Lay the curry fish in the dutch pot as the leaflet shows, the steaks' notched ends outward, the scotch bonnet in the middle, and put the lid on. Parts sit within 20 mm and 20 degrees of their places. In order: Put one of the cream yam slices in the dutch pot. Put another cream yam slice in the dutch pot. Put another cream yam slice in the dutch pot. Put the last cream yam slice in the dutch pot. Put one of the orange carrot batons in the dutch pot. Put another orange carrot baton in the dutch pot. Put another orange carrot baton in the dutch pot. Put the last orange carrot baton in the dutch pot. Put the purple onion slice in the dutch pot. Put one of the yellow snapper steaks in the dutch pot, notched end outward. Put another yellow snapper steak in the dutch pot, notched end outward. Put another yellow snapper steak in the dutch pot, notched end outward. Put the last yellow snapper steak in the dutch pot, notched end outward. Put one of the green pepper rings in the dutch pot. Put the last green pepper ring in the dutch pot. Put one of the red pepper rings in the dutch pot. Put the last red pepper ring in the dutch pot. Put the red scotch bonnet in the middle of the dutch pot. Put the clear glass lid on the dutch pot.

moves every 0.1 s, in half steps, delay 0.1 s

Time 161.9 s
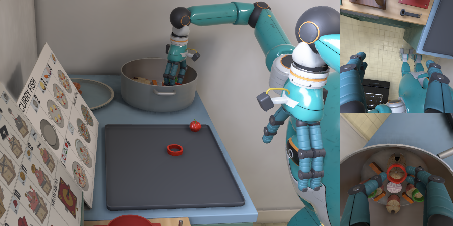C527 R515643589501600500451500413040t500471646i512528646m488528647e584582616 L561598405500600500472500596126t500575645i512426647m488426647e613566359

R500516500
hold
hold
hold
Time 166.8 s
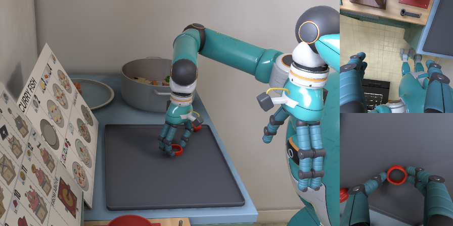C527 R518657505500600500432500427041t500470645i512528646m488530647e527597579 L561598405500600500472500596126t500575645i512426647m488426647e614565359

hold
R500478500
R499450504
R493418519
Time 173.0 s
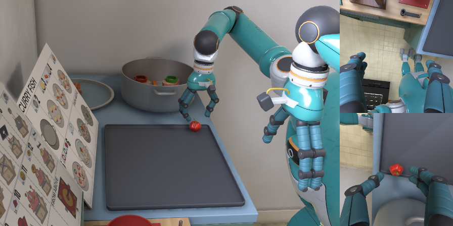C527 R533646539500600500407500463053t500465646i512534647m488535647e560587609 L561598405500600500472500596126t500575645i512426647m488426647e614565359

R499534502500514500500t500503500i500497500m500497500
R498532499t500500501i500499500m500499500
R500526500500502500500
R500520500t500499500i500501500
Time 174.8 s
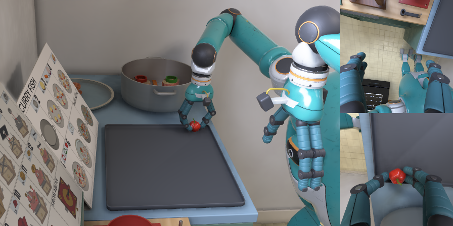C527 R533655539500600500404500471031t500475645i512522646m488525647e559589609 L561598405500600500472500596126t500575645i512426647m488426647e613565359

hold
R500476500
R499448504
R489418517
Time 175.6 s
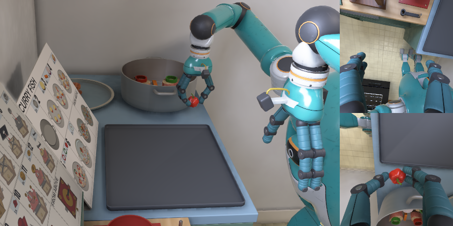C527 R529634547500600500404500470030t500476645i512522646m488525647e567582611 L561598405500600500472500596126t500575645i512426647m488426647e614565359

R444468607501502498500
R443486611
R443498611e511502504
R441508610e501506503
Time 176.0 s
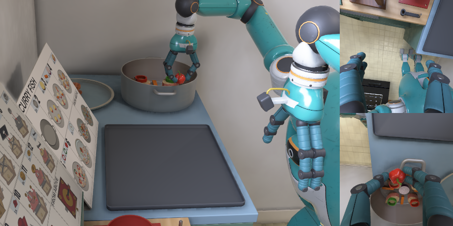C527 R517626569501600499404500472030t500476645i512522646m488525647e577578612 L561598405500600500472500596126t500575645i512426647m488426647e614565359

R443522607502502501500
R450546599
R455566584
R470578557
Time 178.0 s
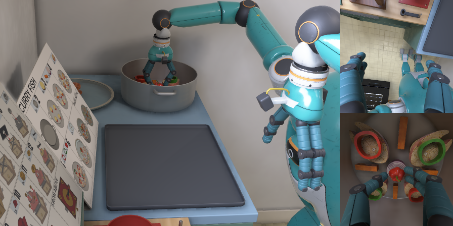C527 R500646600500600501404500473038t500472646i512525646m488528647e573581612 L561598405500600500472500596126t500575645i512426647m488426647e613565359

R500412500498460499500
R500416500499450497500
R501426498499444497500
R503434499498444499500
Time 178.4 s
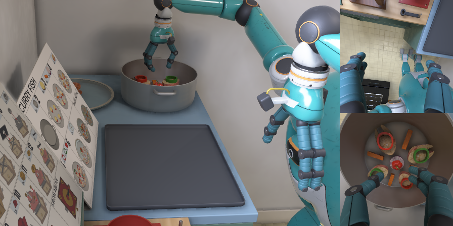C527 R500629600500600500417500445054t500464646i512535646m488535647e573580612 L561598405500600500472500596126t500575645i512426647m488426647e613565359

R504436500500444500500i500501500
R506436500500442500500
R507436498499444497500
R517444494499450497500
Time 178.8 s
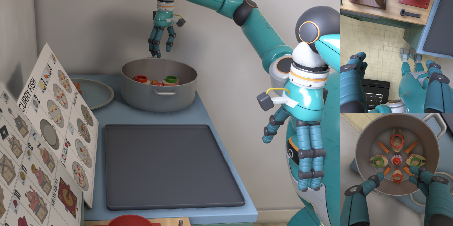C527 R502614600500600500448500415054t500464646i512535646m488535647e571581612 L561598405500600500472500596126t500575645i512426647m488426647e613565359

R526460493500458500500
R524494494500472500500
R517524496500484500500e523496507
R507536498
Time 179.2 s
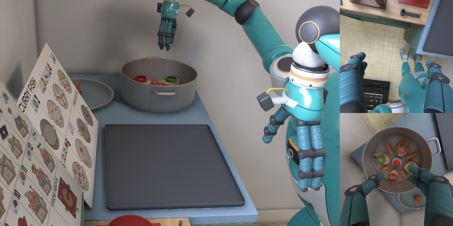C527 R506609599500600500473500404054t500464646i512535646m488535647e573580612 L561598405500600500472500596126t500575645i512426647m488426647e613565359

R502528501
R502514501
hold
hold
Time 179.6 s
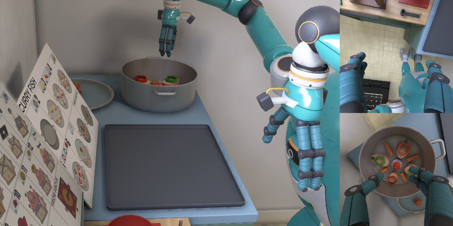C527 R507614599500600500474500403054t500464646i512535646m488535647e576579613 L561598405500600500472500596126t500575645i512426647m488426647e613566359

hold
R494490500
R482480497
R450480490502500505500
R416490483504500512500
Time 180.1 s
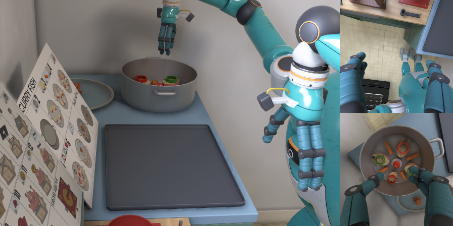C527 R505612599500600500474500404054t500464646i512535646m488535647e573580612 L561598405500600500472500596126t500575645i512426647m488426647e613566359

R396506480506500517500
R392520480507500522500
R392528480508498524500
R394532481509498527500e452520475
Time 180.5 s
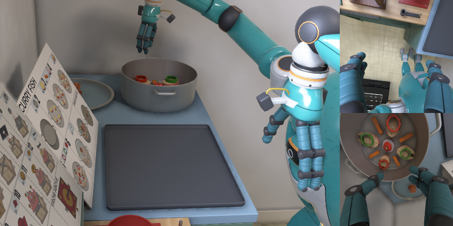C527 R485612595488599503474500404054t500464646i512535646m488535647e557587607 L561598405500600500472500596126t500575645i512426647m488426647e613566359

R393536479510500530500e460518476
R393540479509500531500
R396544482508500529500
R396548482507500526500
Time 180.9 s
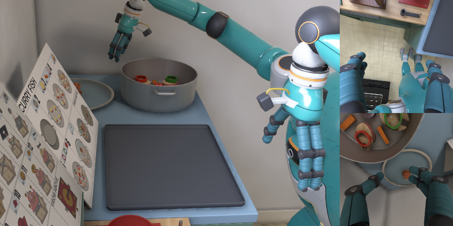C527 R461620590469595509474500403054t500464646i512535646m488535647e547592601 L561598405500600500472500596126t500575645i512426647m488426647e613565359

R398556481506498524500
R406560484507498520500
R430558488505500515500
R456554492
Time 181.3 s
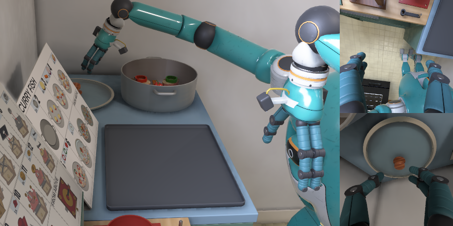C527 R439631586454588512474500403054t500464646i512535646m488535647e536599592 L561598405500600500472500596126t500575645i512426647m488426647e613565359

R479540499
R493524502
R499510502
R500502500
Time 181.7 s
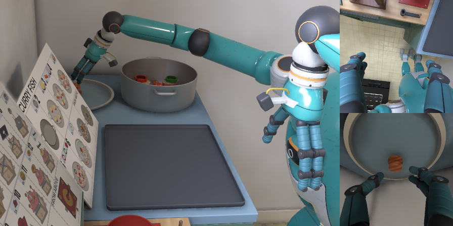C527 R433639585451586513474500404054t500464646i512535646m488535647e533603589 L561598405500600500472500596126t500575645i512426647m488426647e613565359

hold
hold
R492516505501500503500
R482534508
R477542509
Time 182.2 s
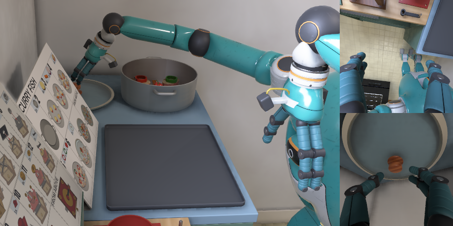C527 R432641586450586513474500404054t500464646i512535646m488535647e533604589 L561598405500600500472500596126t500575645i512426647m488426647e613565359

R478538507
R483530506
R488522504
R495510502502498501500
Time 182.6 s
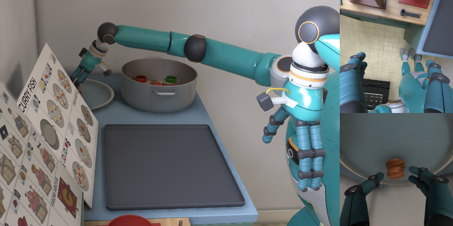C527 R427649587450586513474500404054t500464646i512535646m488535647e530608585 L561598405500600500472500596126t500575645i512426647m488426647e613565359

hold
R502500501500500500500
R500500500
hold
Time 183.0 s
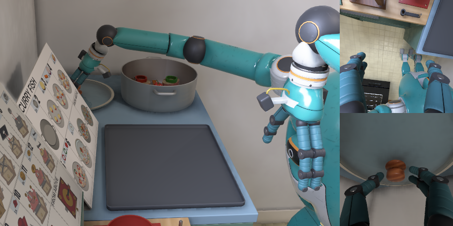C527 R427650587450586514474500403054t500464646i512535646m488535647e530609585 L561598405500600500472500596126t500575645i512426647m488426647e613565359

hold
Rt500504500i500496500m500495500
Rt500512500i500488500m500488500
Rt500512500i500488500m500488500
Rt500513500i500488500m500487500
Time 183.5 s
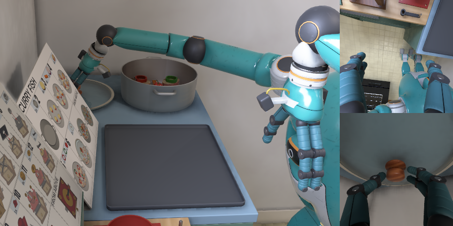C527 R427650587450586514474500403041t500470646i512529647m488528647e530609584 L561598405500600500472500596126t500575645i512426647m488426647e613565359

Rt500503499i500499500m500499499
Rt500512496i500495498m500493497
Rt500521491i500488495m500486494
Rt500526489i500483494m500481493
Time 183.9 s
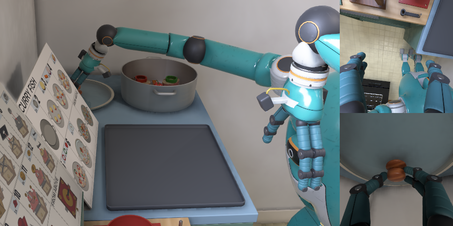C527 R427650588450586514474500403033t500473646i512524646m488524646e530609584 L561598405500600500472500596126t500575645i512426647m488426647e613565359

Rm500482494
R499496497t500526489i500483494m500480493
R500488496
R500474496
R499454497e500476496
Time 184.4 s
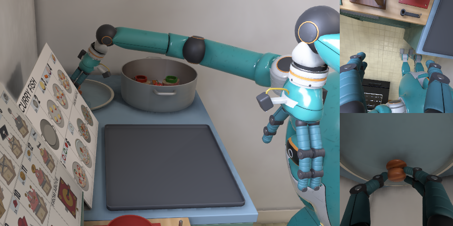C527 R427650587451586513474500403032t500475645i512523646m488524646e530609584 L561598405500600500472500596126t500575645i512426647m488426647e613566359

R502430501e498464495
R504408501
R506392500
R509380499
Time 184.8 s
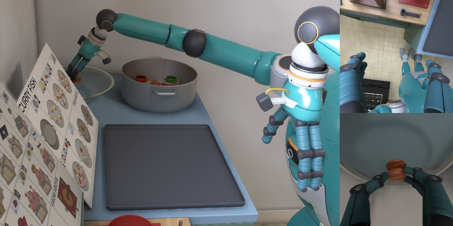C527 R427635588450586513474500403032t500475645i512523646m488524646e529602583 L561598405500600500472500596126t500575645i512426647m488426647e613566359

R519384501
R531396503
R553434507499502502500
R571474510
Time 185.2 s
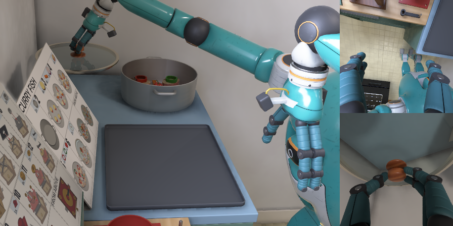C527 R432612588450586513474500403031t500475645i512523646m488524646e529592580 L561598405500600500472500596126t500575645i512426647m488426647e613565359

R590496517e580496594
R605502516
R617506519
R620504518
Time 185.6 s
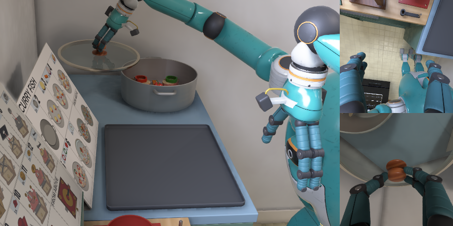C527 R452612592450585514474500403031t500475645i512523646m488524646e545591599 L561598405500600500472500596126t500575645i512426647m488426647e613566359

R620504518
R618504517
R619506519
R619506519
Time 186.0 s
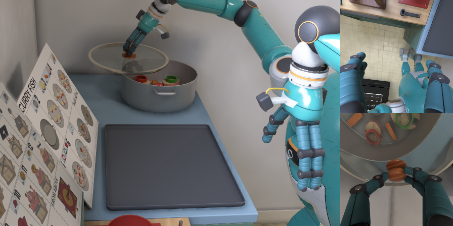C527 R478614596450585514474501403031t500475645i512523646m488524646e572581612 L561598405500600500472500596126t500575645i512426647m488426647e613566359

R606508514498500499500
R582508510
R555508508
R532508506
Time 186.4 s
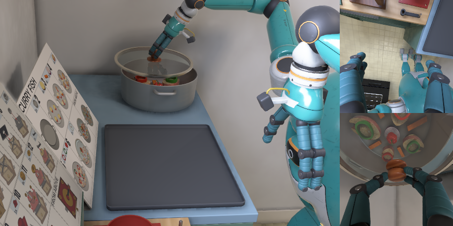C527 R498617599450585514474500403031t500475645i512523646m488524646e597572613 L561598405500600500472500596126t500575645i512426647m488426647e613566359

R516506502e516504504
R508502501
R504498500
hold
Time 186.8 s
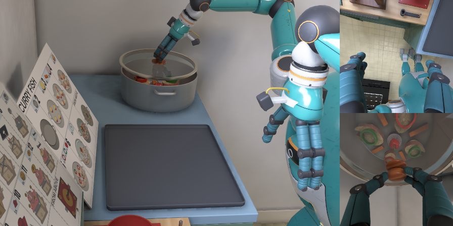C527 R501619599450586514474500403031t500475645i512523646m488524646e601572613 L561598405500600500472500596126t500575645i512426647m488426647e613565359

hold
hold
hold
R504504501496500499500
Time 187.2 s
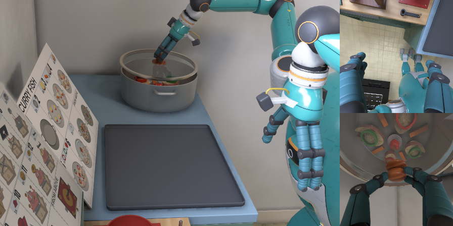C527 R501619599450586514474500403031t500475645i512523646m488524646e602572613 L561598405500600500472500596126t500575645i512426647m488426647e613566359

R507512505494500498500
R507512505496500499500
R504510501
R503510499
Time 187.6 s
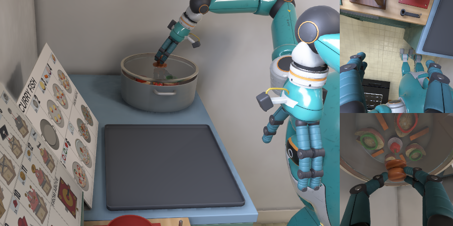C527 R502622600451587511474498403031t500475645i512523646m488524646e602573613 L561598405500600500472500596126t500575645i512426647m488426647e613566359

R501512498
R501510498t500525490i500482494m500478492
R503508499
R503504499
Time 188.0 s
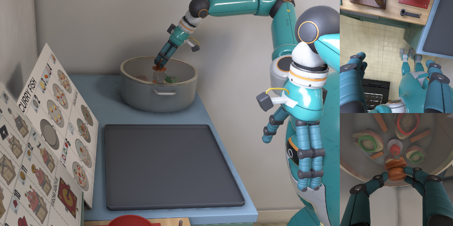C527 R502626600451587511474498403031t500475645i512523646m488524646e602573613 L561598405500600500472500596126t500575645i512426647m488426647e613566359

R503502499
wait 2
R500504500t500513496i500491498m500489497
R500502500t500499500i500499500m500499500
Rt500499500i500501500m500501500
R500500500t500498500i500503500m500503500
Rt500497500i500504500m500504500
R500498500t500494500i500507500m500507500
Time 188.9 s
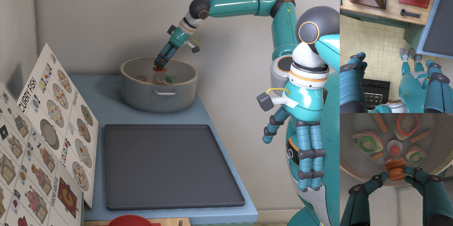C527 R502626600451587511474498403036t500473645i512525646m488526647e602573613 L561598405500600500472500596126t500575645i512426647m488426647e613566359

R500490500t500494500i500507500
R503480497503500499500
R505462491503500497500
R509446486500500494500i500501501
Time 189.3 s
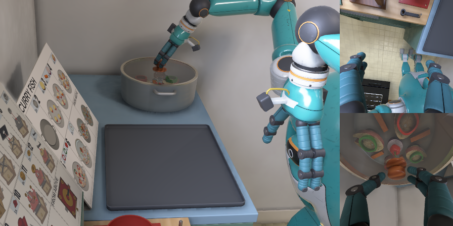C527 R502624600452587512474499403049t500467645i512532646m488533647e602572613 L561598405500600500472500596126t500575645i512426647m488426647e613566359

R514428480496500483500
R520420471492500476500
R521432467494500476500
R520450469494500481500
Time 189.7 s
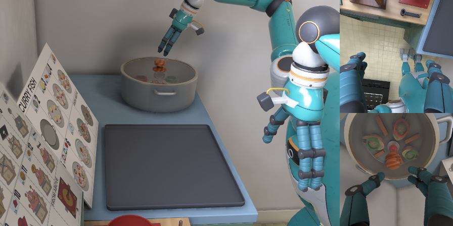C527 R506610595461592510474499403050t500466645i512533647m488533647e597572612 L561598405500600500472500596126t500575645i512426647m488426647e613565359

R517470479496500488500
R511482487
R505492493
hold
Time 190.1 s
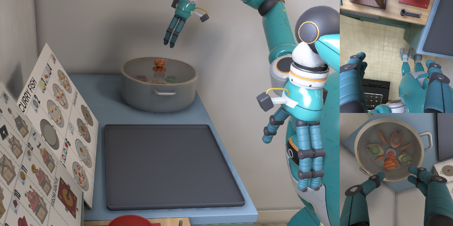C527 R510602591470595508474500403050t500466645i512533647m488533647e592571612 L561598405500600500472500596126t500575645i512426647m488426647e613565359

hold
hold
hold
hold
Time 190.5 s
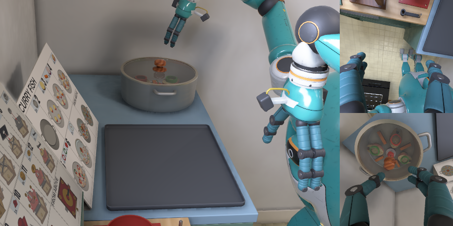C527 R510602590470595508474500403050t500466645i512533647m488533647e592571612 L561598405500600500472500596126t500575645i512426647m488426647e613565359

hold
hold
hold
hold
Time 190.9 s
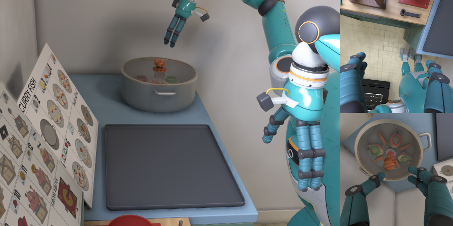C527 R510602590470595508474500403050t500466645i512533647m488533647e592571612 L561598405500600500472500596126t500575645i512426647m488426647e613566359

done
